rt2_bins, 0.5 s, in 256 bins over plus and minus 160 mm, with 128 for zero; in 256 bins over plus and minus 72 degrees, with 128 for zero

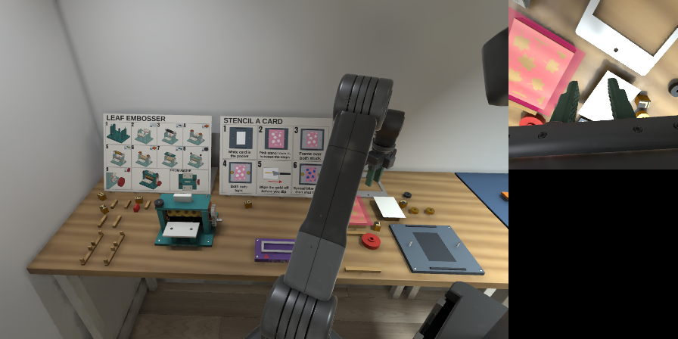R 236 -594 106, 1 1 -100, -10 -99 -1, 35. Base. Camera -102 252 693, 63 -54 -56, -65 -76 0

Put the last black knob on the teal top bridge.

0 83 45 111 128 128 154 174 128 128 128
